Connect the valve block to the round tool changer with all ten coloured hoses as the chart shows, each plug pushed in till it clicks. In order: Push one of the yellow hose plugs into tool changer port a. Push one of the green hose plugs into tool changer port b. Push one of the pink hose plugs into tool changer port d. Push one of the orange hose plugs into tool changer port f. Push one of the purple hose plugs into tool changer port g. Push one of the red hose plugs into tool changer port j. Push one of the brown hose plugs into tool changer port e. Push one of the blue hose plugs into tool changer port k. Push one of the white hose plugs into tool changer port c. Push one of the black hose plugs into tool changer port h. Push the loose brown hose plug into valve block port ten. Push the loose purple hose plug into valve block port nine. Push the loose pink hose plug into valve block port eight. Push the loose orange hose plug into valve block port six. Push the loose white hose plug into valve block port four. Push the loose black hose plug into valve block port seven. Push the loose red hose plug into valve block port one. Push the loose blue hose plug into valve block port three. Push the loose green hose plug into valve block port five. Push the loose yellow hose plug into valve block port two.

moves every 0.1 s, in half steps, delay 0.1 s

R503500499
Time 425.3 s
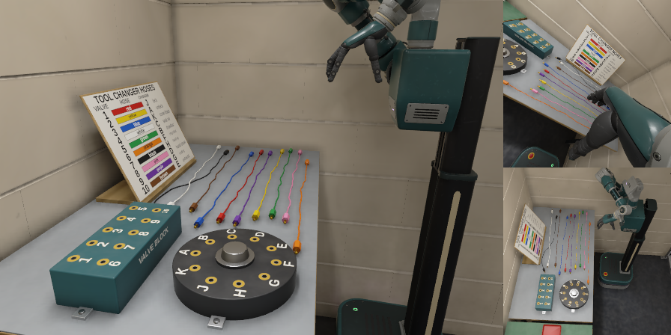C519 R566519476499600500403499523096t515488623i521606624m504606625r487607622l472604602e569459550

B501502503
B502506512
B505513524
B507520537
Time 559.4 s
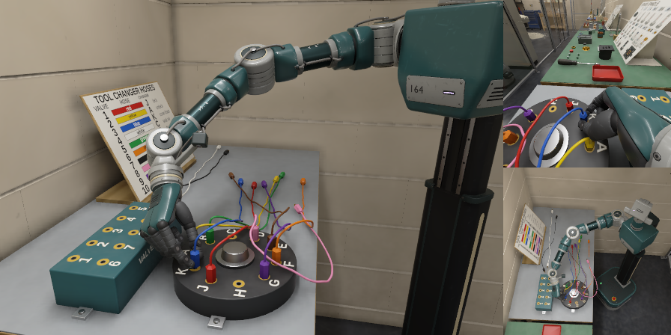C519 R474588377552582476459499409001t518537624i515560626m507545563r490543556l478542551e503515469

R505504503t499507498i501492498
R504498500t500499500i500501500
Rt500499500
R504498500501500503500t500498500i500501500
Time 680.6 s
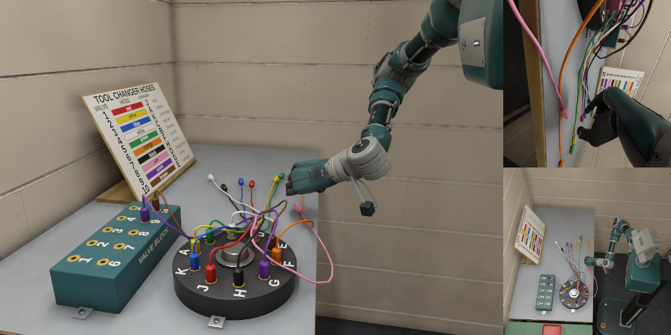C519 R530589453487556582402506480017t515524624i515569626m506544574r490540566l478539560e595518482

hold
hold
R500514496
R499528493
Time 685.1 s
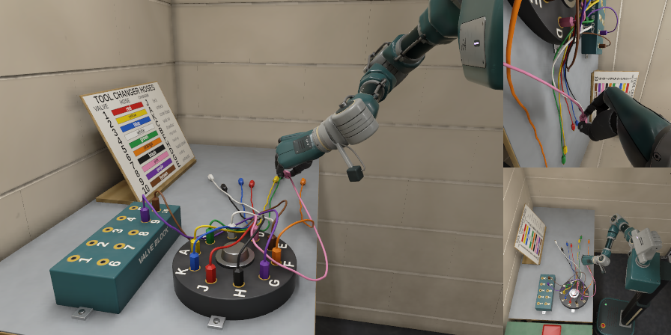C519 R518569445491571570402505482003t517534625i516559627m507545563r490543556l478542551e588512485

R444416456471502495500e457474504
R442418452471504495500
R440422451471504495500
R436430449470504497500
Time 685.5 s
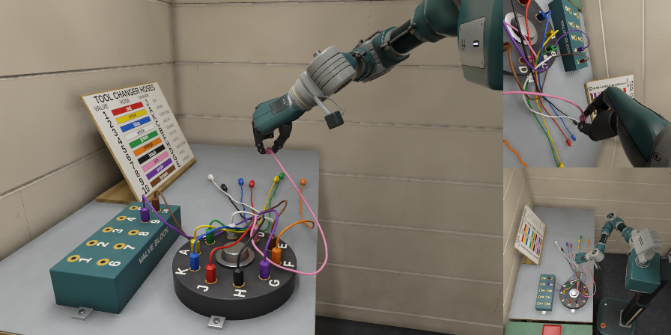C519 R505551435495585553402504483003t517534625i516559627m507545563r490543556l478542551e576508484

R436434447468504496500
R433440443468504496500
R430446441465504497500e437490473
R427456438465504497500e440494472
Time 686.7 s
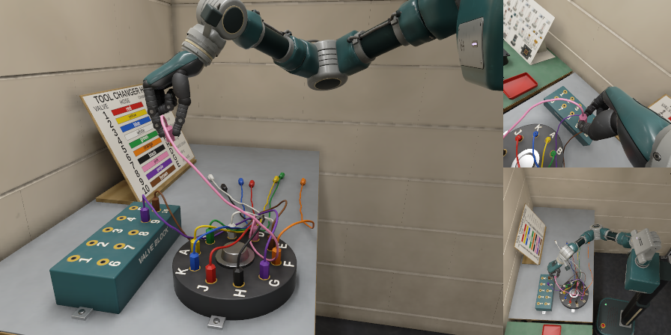C519 R461537399504598478401501489002t518535625i516559627m507545563r490543556l478542551e546512464

R447572476463504501500
R454586484463504501500
R460598494466506500500t501530487
R470604502475504500500
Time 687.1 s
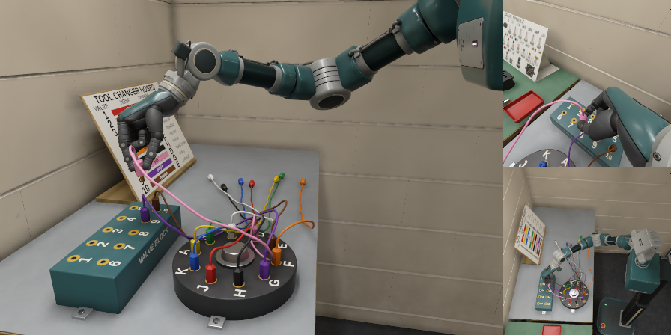C519 R449553393504588452400500492002t518535625i516559627m507545563r490543556l478542551e545522456

R477600505484504500500e504532468
R485582508
R493560508499502502500
R499532502
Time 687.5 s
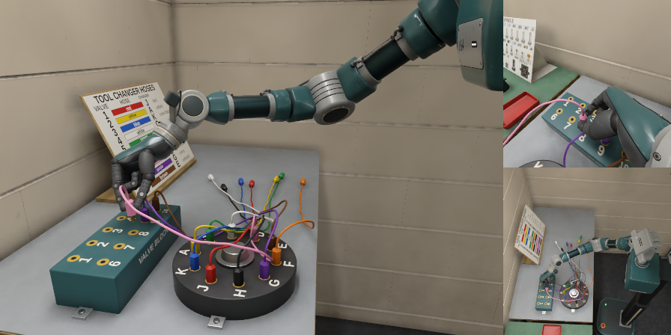C519 R444573395503582443400500494002t518535625i516559627m507545563r490543556l478542551e546530448

Rt500527489i505471487
R503502499t499519493i504479492m500500499l500500499
Rt499515495i503482494
R501500498
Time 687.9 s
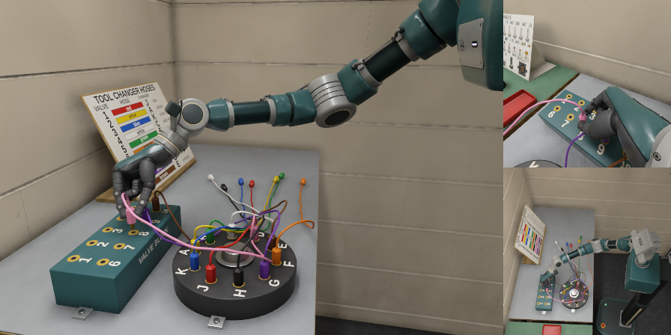C519 R444574395503582443400499494002t517534625i521559627m507545562r490543556l478542550e546531448

Rt499516495
hold
hold
hold
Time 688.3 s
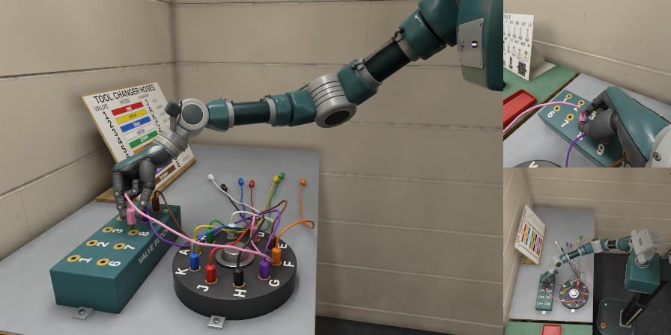C519 R443574395503582443400499495003t516534625i517559627m507545562r490543556l478542550e546531448

hold
R501500503
R501502507
R501504507
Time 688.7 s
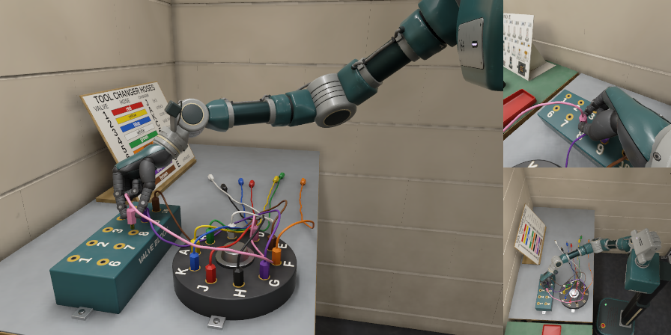C519 R443575396503582443400499495003t516534625i517559627m507545562r490543556l478542550e546531448

R502506501
R502508496
R502510496
R501512498
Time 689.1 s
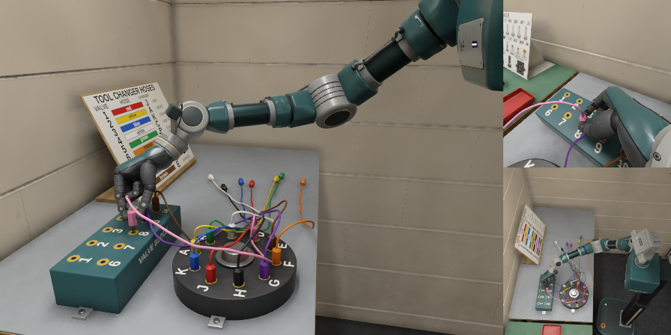C519 R443577396503582443400499495003t516534625i517559627m507545562r490543556l478542550e546531447

R501510498
R502506496
Rt500519494i502480493l501500501
Rt501521493i503478491
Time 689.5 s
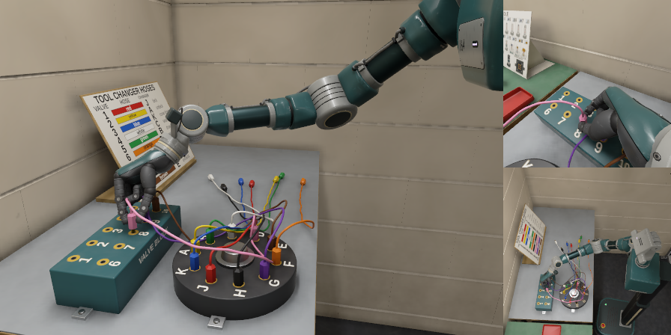C519 R443578396502582443400499495003t516534625i517558627m507545562r490543556l478542550e546532447

Rt501524491i504475489
Rt501527489i503472487
Rt502530488i501471486
Rt503532486i505468484
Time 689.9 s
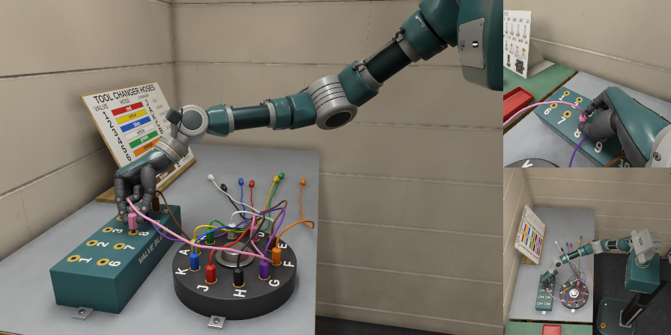C519 R443578396502582443400499495002t516534625i517558627m507545562r490543556l478542551e546532447

R504506497499498506500t504537482i507464480
R507514499500498516500t503538481i507463479
R511522501501500523500
R513528498500500525500
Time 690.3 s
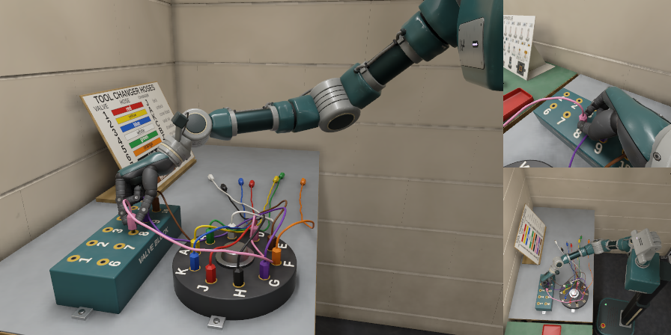C519 R443579397496582443401491494002t518535625i516558626m507545562r490543556l478542551e548533447

R510528499498500520500
R509532500t501537482
R508536498
R509538496
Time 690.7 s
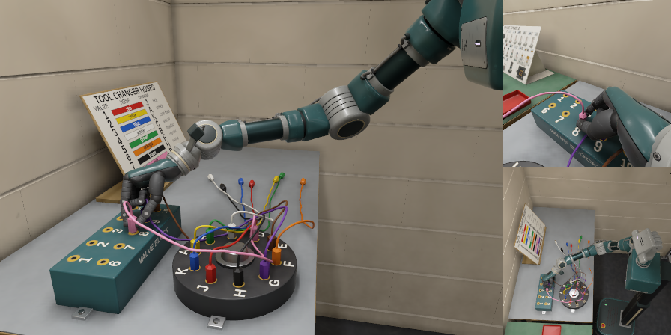C519 R443581397486580442402479494000t523537624i516558627m507545562r490544555l478542551e553538446

R509534496
hold
hold
hold
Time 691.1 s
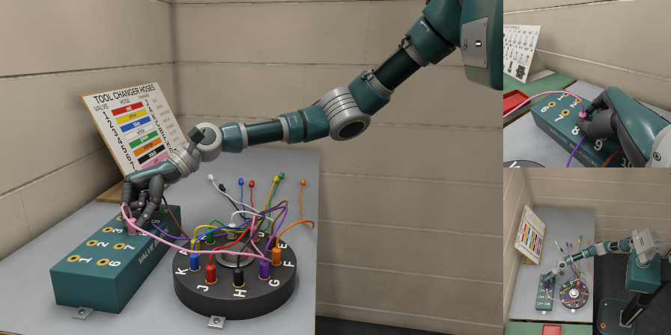C519 R443582397486580442403478494000t524537624i516558627m507545562r490544555l478542551e553538445

R509528496t499535483i508462479m500500501
R506514497501500498500t498530486i507466483m500500502r500499501
R504502497500500500500t494515494i503483492m500499505r500497503l501498503
R502500496t492497499i500501498m500499507r500497508l500499505
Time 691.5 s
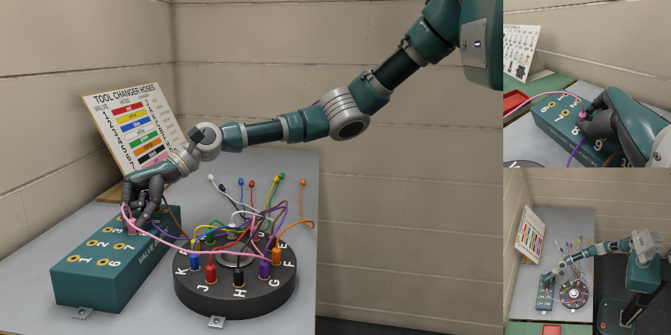C519 R443581397486580442403478494000t524536624i516558627m507545563r490543556l478542551e553538446

R504496500t491500500i500500499r500498509l500498505
R510478510t491495500i499506500m499499505r500499509
R516460525t493490499i499511499m499500505r500500507l500500502
R529440543504500500500t496488499i500512499m499500505r500500505l500500502e526476557
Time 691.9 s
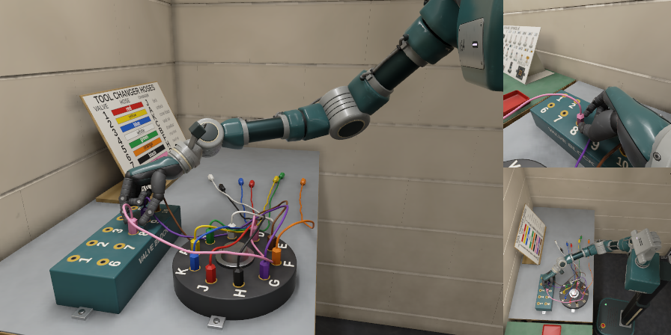C519 R445577400486580442402479494010t514529624i515564625m506544572r490540566l478540557e555537450

R544432561510502499500t498490499i500506500m500500505r500501501
R555438566522504498500t500495500m500499502r500500499
R561448567531506497500t501499500i500498500l501500501
R566458568534508496500t502503501m500500499r500500499
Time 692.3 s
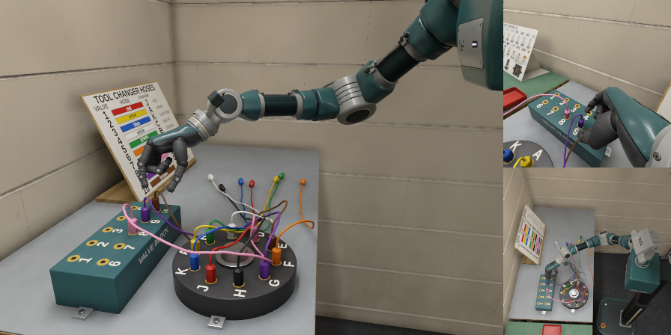C519 R456564415485588455402480495022t513520624i515571625m506544575r490540567l478540558e565530465

R568466571534510496500
R570474572534508496500t502503500
R573480571533508493500t501502500l500499501
R576486573533508493500
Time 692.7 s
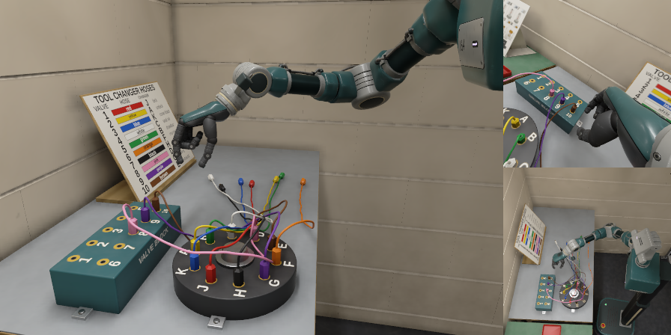C519 R469559430485596477401484497018t515523624i515570625m506544575r490540566l479540559e575525474

R576490573531506494500
R576496573531506494500
R576500573531508494500
R574504572529508493500
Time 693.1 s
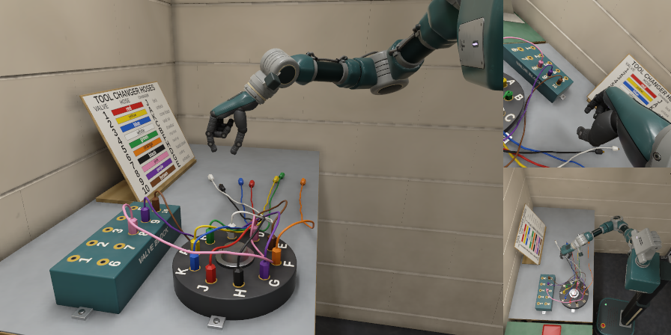C519 R488557450488599503401488501017t515524624i515570625m506544574r490540566l479539560e593514484

R575508571529508493500
R575512571530508491500
R575514571530508491500
R575518571532508492500
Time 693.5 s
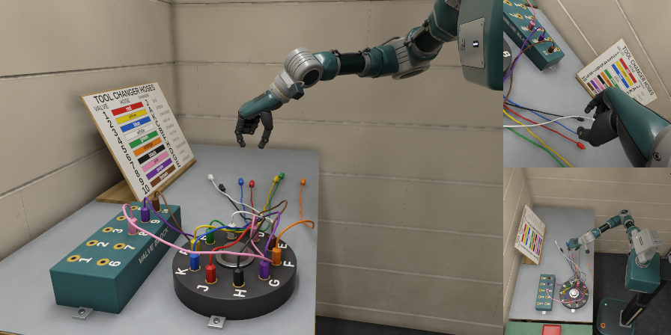C519 R502559465494597523400493504017t515524624i515570625m506544574r490540566l479539560e603507487

R576524569532508492500
R575528568533508490500
R573532567534508489500
R570538563534510489500
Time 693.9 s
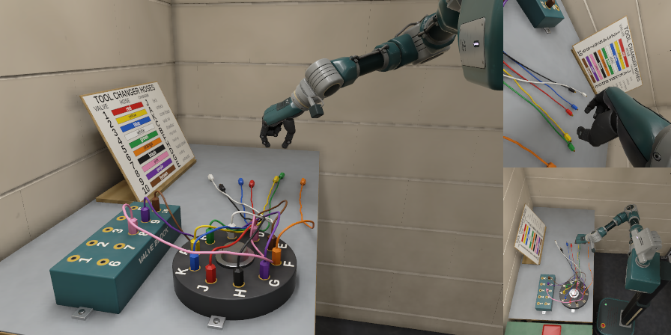C519 R519565482502589545400497509017t515524624i515570625m506544574r490540566l479539560e614497489

R567544561535510490500
R562550554536510488500
R552552547536510488500
R542558536536510488500e490546490
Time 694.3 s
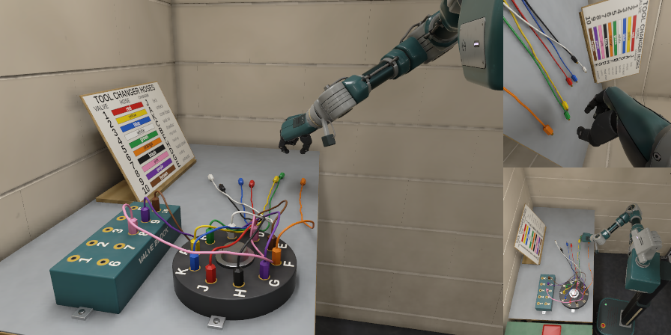C519 R534576498515572568402503518017t515524624i515570625m506544574r490540566l479539560e618498488

R533562527534508489500
R521556516523506492500
R514548508512504495500
R506528501
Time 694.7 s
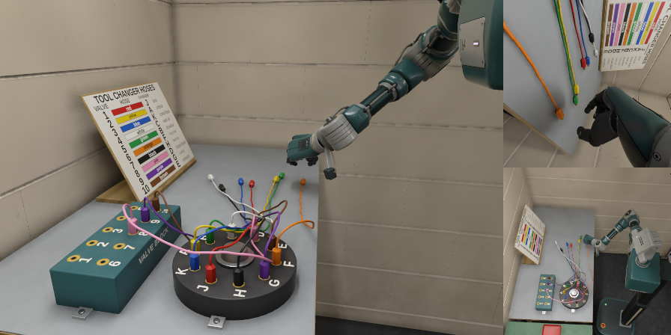C519 R539586503522558578403506523017t515524624i515570625m506544574r490540566l479539560e616507486

hold
hold
R501498498
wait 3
R502512496
